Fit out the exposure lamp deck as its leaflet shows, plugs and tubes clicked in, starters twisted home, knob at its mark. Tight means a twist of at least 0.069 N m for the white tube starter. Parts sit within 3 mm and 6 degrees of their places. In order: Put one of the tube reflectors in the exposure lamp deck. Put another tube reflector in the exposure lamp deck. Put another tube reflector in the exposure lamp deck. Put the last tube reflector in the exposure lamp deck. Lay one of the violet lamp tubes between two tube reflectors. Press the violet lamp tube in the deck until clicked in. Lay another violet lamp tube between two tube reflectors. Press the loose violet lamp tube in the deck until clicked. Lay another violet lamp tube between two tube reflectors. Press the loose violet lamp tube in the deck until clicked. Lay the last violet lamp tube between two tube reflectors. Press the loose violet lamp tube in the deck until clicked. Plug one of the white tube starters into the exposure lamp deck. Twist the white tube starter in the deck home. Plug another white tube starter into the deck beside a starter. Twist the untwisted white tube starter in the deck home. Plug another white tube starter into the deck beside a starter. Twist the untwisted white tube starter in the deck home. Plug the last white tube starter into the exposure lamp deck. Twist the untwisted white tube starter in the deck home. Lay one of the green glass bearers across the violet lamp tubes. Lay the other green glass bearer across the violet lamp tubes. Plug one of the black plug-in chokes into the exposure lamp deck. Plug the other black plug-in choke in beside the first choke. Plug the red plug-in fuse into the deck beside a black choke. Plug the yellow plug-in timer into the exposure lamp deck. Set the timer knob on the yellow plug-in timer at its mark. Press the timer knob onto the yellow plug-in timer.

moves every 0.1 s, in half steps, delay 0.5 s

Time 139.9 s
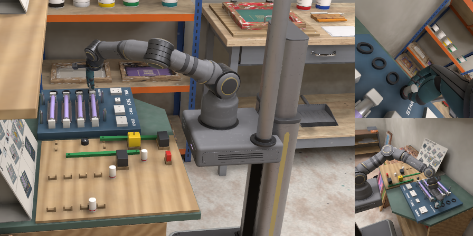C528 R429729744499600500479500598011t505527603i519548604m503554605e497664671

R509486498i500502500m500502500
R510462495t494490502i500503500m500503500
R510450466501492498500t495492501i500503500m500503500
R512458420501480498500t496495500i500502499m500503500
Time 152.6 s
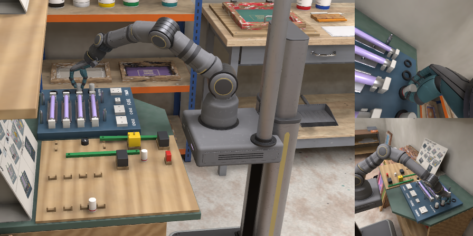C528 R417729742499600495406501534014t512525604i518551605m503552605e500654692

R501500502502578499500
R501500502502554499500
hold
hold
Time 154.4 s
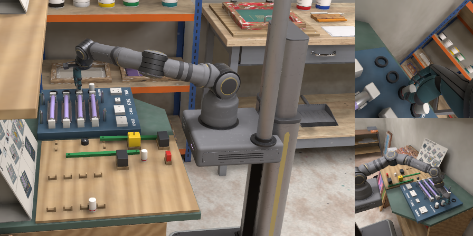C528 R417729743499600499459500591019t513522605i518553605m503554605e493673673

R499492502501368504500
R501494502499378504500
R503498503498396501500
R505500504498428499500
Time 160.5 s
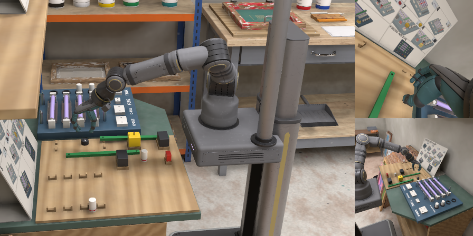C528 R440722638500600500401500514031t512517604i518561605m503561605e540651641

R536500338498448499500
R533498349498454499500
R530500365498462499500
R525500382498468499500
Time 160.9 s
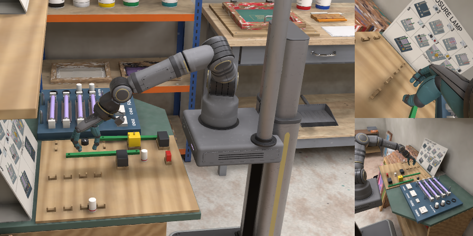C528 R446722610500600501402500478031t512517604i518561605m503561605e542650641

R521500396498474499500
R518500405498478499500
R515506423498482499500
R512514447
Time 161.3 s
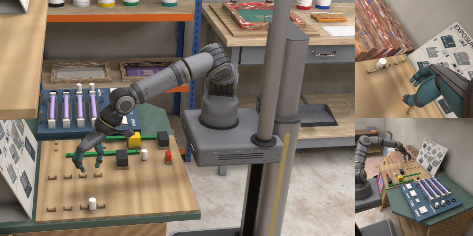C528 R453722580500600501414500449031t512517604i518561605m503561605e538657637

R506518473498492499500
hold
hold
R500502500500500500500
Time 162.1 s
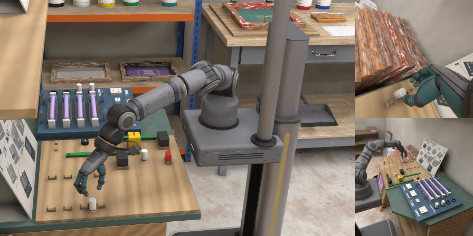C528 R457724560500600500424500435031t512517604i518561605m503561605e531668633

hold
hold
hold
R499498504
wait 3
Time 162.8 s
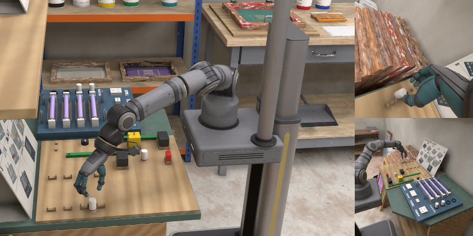C528 R457725560500600500424500435031t512517604i518561605m503561605e531668633

R499514502
R499530502
R499544502
R499544502
R499538504
R499530504
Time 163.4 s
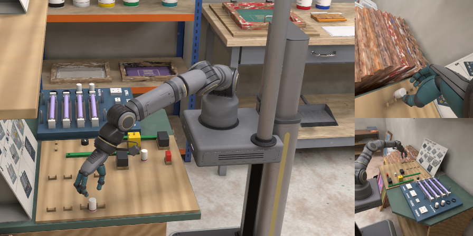C528 R457725560500600500424500435031t512517604i518561605m503561605e531668633

hold
R499508502
hold
hold
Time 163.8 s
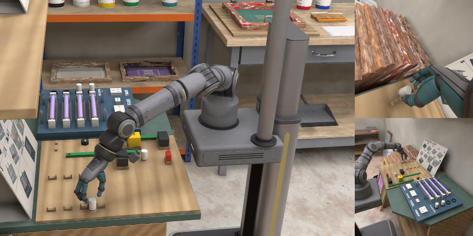C528 R457731560500600500424500435031t512517604i518561605m503561605e531670632

hold
R499500502t501505500i500495500m500495500
Rt501510500i500490500
Ri500495500m500495500
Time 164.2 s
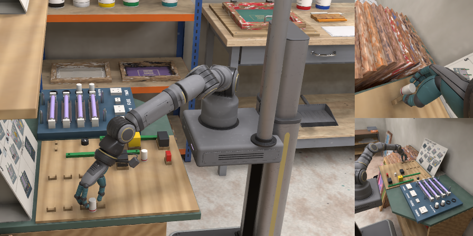C528 R457734561500600500424500435031t512517604i518561605m503561605e531671632

R499500502t500504500i500495500m500495500
Rt500499500i499499500m500499500
R499496502t500503499i499496499m500499499
R499478502t501506498i499495498m500499499e506496500
R498456506t500505499i500496499e508486502
R494428519500498500500t500505499i500496499e509466513
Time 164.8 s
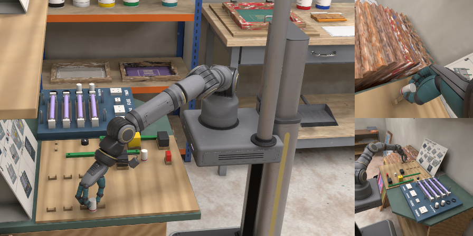C528 R457734561500600500424500435018t513524604i518554605m503556605e531671632

R486410540500496500500i500495499e506448523
R472414579500492500500t501506499m500499500
R458430617500490500500t501507498i500494498m500498499
R449458650500486500500t501508498
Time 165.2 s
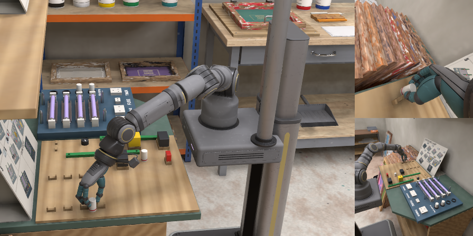C528 R457733561500600500424500435016t513525604i517553605m503554605e532670632

R446480665500482500500t501509497i500493498m500497499
R444492671500480500500t501510497i499492498
R442498673500478500500t502511497i499491498e458448583
R442498673501478498500t502512496m501497499e456464577
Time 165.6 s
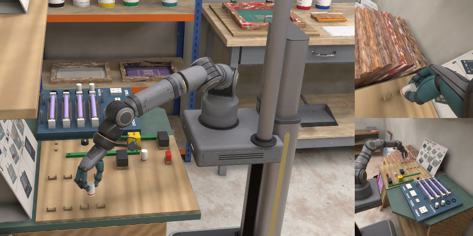C528 R455722566500600500425500434015t512525604i518553605m503554605e532663635

R442498673501476498500e453478572
R441498674500476500500i499491497e452488569
R441498674500478500500i499490497
R442500673502478501500
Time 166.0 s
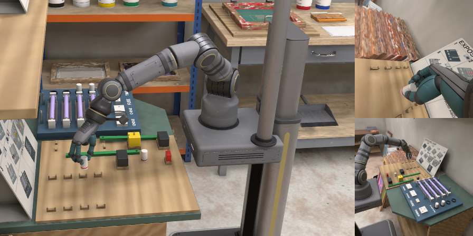C528 R445716594500600500432499427014t512526604i518553605m503553604e527647651

R441498666502480501500
R446500659500482500500
R449500648500484500500
R456500633500486500500
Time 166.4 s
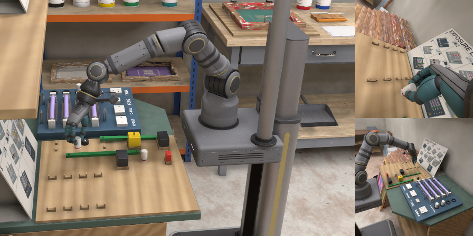C528 R437716618500600500441500420014t513526604i518553606m504553604e521644660

R460498618500488500500
R466500600500490500500e457536537
R472500586
R481500557
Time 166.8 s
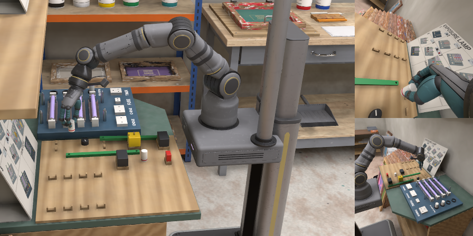C528 R426716648500600500451500413014t513526604i517553606m504553604e510647672

R491500531500498500500
hold
R499498504
hold
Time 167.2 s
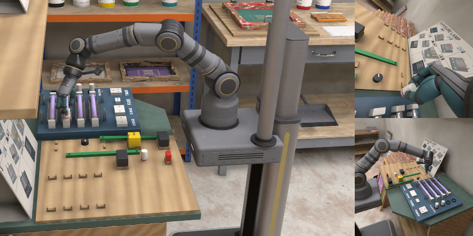C528 R420716667500600500457500410014t513526604i517553606m504553604e503653679

hold
B500497500
B500489500
B500477500
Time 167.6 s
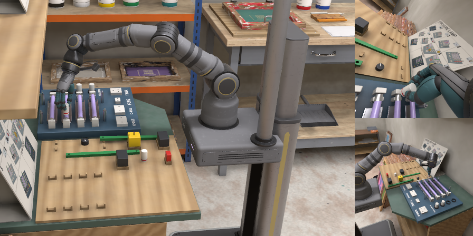C528 R418716672500600500458500409014t513526604i517553606m504553604e501654681

B500464501
B500452501
R499500504 B500443501
B500437501
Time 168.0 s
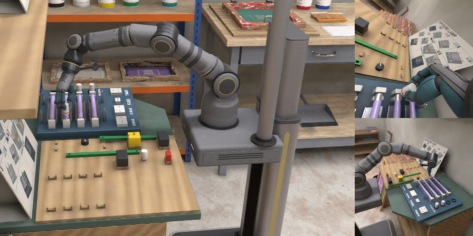C528 R418716672500600500458500409014t513526604i517553606m504553604e501654681

B500434501
B500433501
B500434501
B500438501
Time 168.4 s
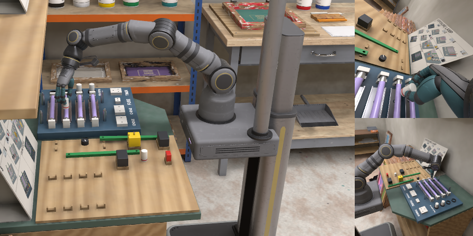C528 R416716685500600500459500409014t513526604i517553606m504553604e499654694

B500445501
B500454501
B500465501
B500477500
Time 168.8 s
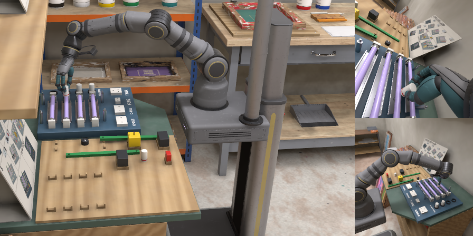C528 R410716715500600500459500409014t513526604i517553606m504553604e493654728

B500489500
hold
hold
hold
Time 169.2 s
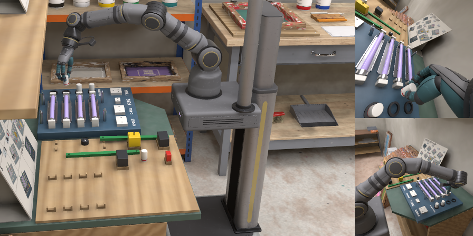C528 R407716735500600500459500409014t513526604i517553606m504553604e490654744

hold
R501518503
R502536501t502511497i500490496m499497499
R502548501
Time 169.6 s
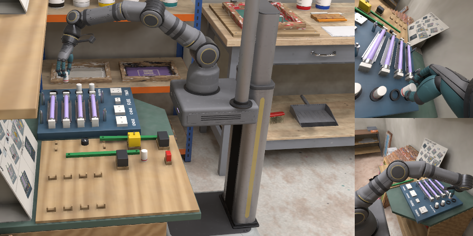C528 R406716740500600500459500409014t513526604i517553606m504553604e488654750

R502544501
R502530501
hold
hold
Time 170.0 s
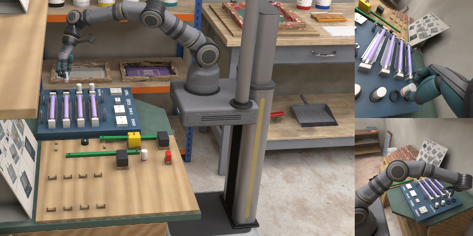C528 R406717740500600500459500409014t513526604i517553606m504553604e488654750

hold
hold
hold
hold
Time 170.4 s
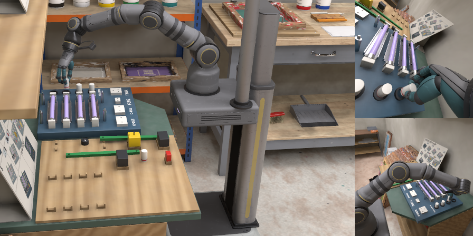C528 R406724740500600500459500409014t513525604i518552605m503552604e487656750

R497508501
R496518501499500502500
R496522501
R497520501
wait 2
R500502500
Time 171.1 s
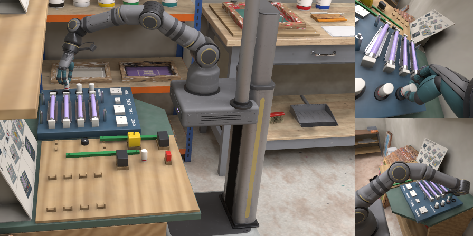C528 R406725740500600500459500409014t513525604i518552605m503552604e487656750

hold
hold
hold
R499498502
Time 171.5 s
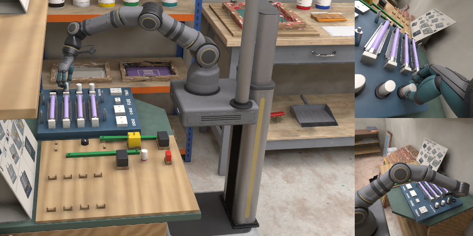C528 R405728740499600500459499409014t513525604i518552605m503552604e486657750

hold
hold
R499500502
R501502503500504500500
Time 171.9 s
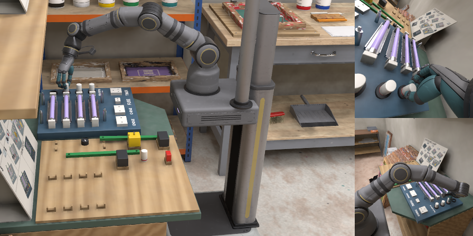C528 R406728740499600500459499409014t513525604i518552605m503552604e486657750

R501502503500522500500
R499502502500544500500
R500502500500568500500
R499502502500584500500e547456458
R499502502500594500500
R499502502500598500500
R499502502500600500500
R499504502500600500500
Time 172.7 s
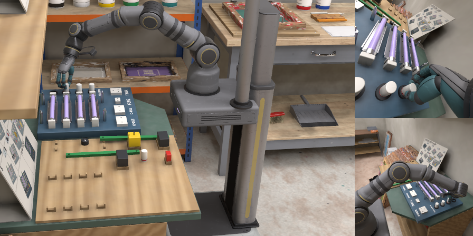C528 R406729740499600500447499415014t513525604i518552605m503552604e489653748

R499504502500598500500e537522402
R499504502502598501500
R499502502502598501500
R497502501502600501500
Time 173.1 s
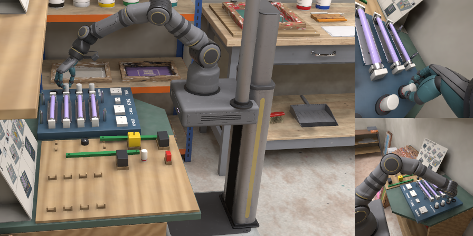C528 R406729740499600500416499446014t513526604i518552605m503552604e495649742

R497500501502600501500
R497500501502598501500
R499502502504590501500
R499502502504578501500
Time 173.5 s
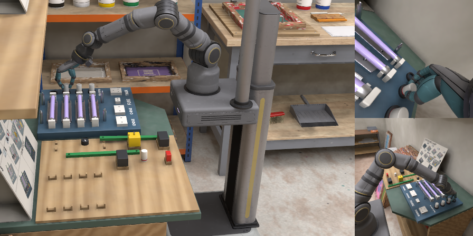C528 R406729740500600500400500506013t513526604i519553605m503552604e502653723

R501502503502554501500
hold
hold
hold
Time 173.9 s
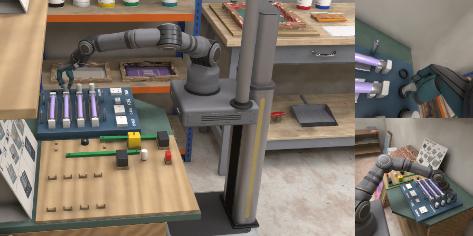C528 R405729740500600500418500557014t513525604i518552605m503552604e503670710

hold
hold
R499500502t501506499i499495499m500499500
R499498502501496498500t499500500i500499500m500499500
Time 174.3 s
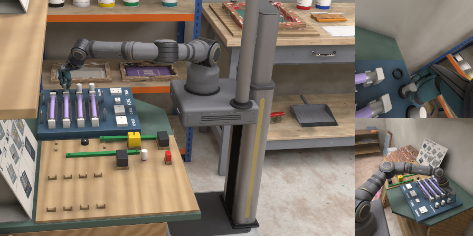C528 R405729740499600501437499578014t513526604i518552605m503552604e501677709

R499498502499472497500t500499500i500501500m500501500e511482499
R500496500498442499500t500499500i500502500m500502500
R500496500498408499500t500498500i500502500m500503500
R502500501498388499500t500497500i500503500m500503500
R501502503498376499500t500496500i500505500m500505500
R504500501500370500500m501505500e478374644
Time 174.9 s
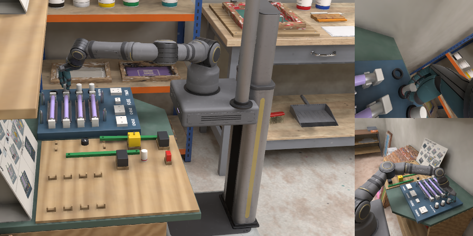C528 R405729740500600501438499578015t513525604i518553605m502552605e501677709

R502494501501368503500i499503500m501504501
R501488498499366504500e461452632
R498488499499366504500t500499500e452492609
R497490501497368503500e442522585
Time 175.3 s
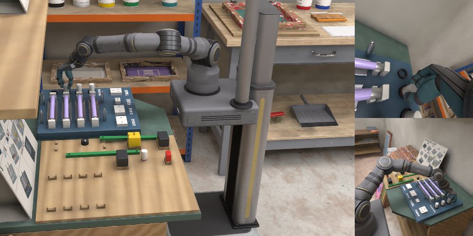C528 R405729740501600500411501546020t513522604i519555605m502555605e504665712

R499496504497378503500e439542567
R503498505496396501500
R503502505498428499500
hold
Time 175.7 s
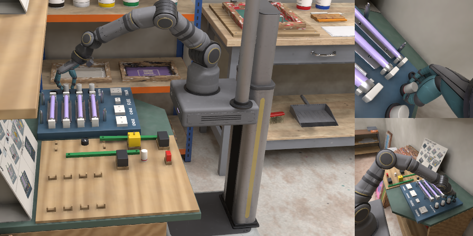C528 R406730740502600501403502477027t513520604i518560605m503560605e499648734

R501500503
hold
hold
hold
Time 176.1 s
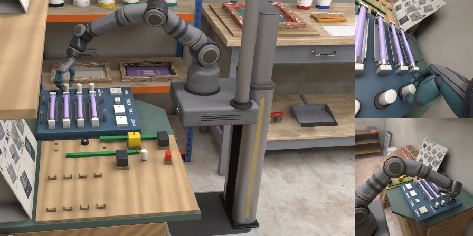C528 R406728740500600501439500421028t512519604i518560605m503560605e490653746

R500502500t500505500i500495500m500495500
hold
Ri500495500m500494500
Rt500504500i500495500m500494500
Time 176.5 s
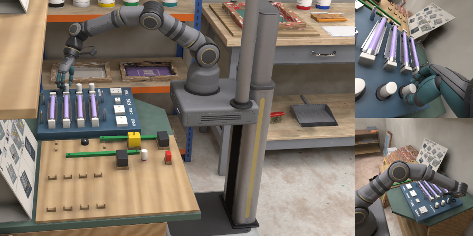C528 R406728740500600500454500411028t512519604i518560605m503560605e487656749

Rt500503500
R499500502500504500500t500501500i500499500m500499499
R499500502500524500500t501509497i500494498m500496498
R499500502500548500500t502520493i499487495m500492497
R500500500500574500500t503523490i499484493m500491496
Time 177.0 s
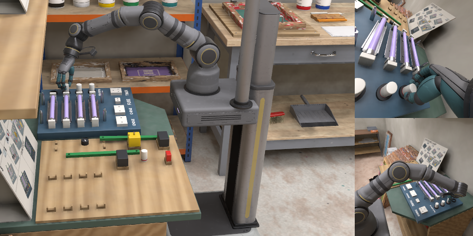C528 R406729740500600500453500412017t513524604i518554605m503554606e487656749

R500500500500592500500t502518493i499488495m501493497
R498500499500602500500t502518493i500487495m501492497e551466445
R499498502500606500500i500487496
R499500502500606500500t502520493
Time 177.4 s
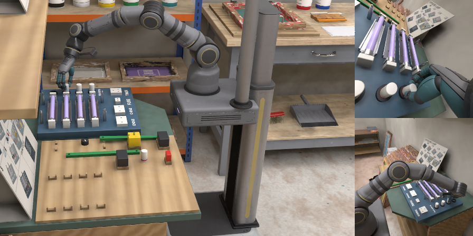C528 R406729740500600500448500415014t513525604i518553605m503553605e488655748

R499502502500606500500t502522491i499485494m500491496
R497502501500606500500t502525490i498483493m500489496e534554377
R497500503502608501500t503525489i498482492m501489495
R497498503502608501500t505525489
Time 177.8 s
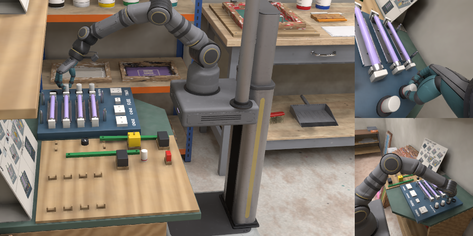C528 R406729740501600500413501450013t513526604i518552605m503552605e495649743

R497498503504606501500t506525490i499484493
R499498504504598501500
R500498506504586501500t508523491i500486495
R502500507504560501500t511522492i500489496m500489496
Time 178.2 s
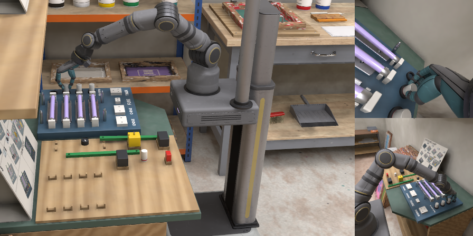C528 R406729740501600499400501507012t511527603i518551605m503552605e501650728

Rt513520493i499492497
R504500508t514517495i498495498m499491497
R504500508501506498500t515515496i499497499m499492497
Rt515513497i499497499m499493497
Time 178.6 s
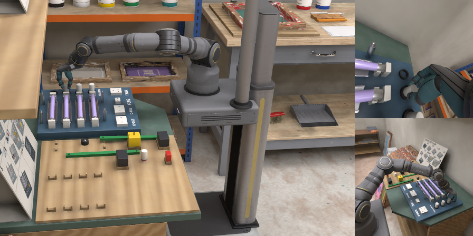C528 R405729739500600499423501563012t505526603i518548604m504554606e503671710

R504500508t513511497i499498499
Rt505509497m500491496
Rt498502500i500499500m500496499
Rt495496501i501500500m500501500
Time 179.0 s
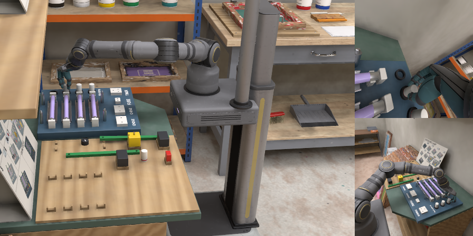C528 R404729739499600500432499573012t505526603i518548604m504554606e502675709

R506486506t495496501i500501500m500502500
R507460504t495496500i500502500m500502500
R519436487501494498500t496496500i500502500m500503500e520472496
R541424456501488498500t498497500i500502500m500503500e548464481
R565436418499478497500t499493500i500508500m500506500e580462466
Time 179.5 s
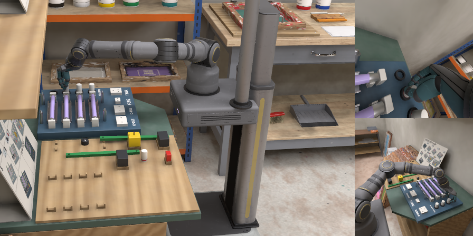C528 R404729739499600500433499574007t519531603i518548604m503553606e502675709

R587458387501470498500t499493500i500509500
R602480368501460498500
R611494359501456498500i499503500m501500499
R612498357501450498500
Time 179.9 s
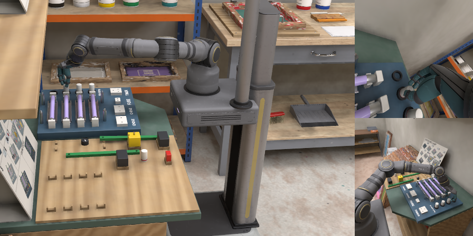C528 R406723739499600500432499573016t514525604i518551605m503557606e505672708

R612500355501448498500t499499501e624478492
R612500357501446498500i500501500e617482501
R612500355499444497500e608484510
R612500357499444497500
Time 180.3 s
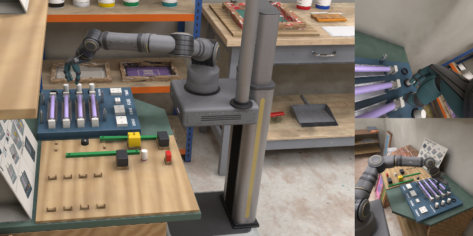C528 R417716724499600500422499563029t513519604i518559605m503562606e518667703

R612500357499442497500
R612500357500444500500
R610498354500444500500
R610500356498446499500e550498515
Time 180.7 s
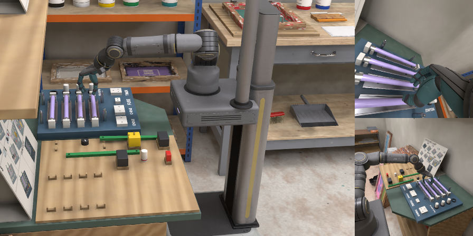C528 R438716697499600501406499535031t513517605i518561605m504561605e543663701

R607498359498448499500e539502510
R602500366499452497500e530508505
R598500373501458498500
R587502387500466500500
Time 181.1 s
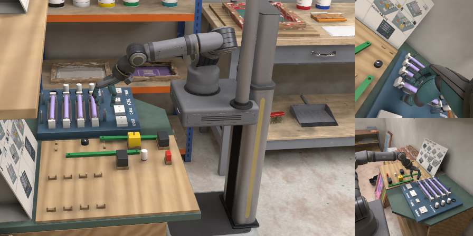C528 R456716673500600500400500504031t513517605i518561605m504561605e556660704

R578504398498472499500
R563516417498478499500
R549528436498482499500
R532540458
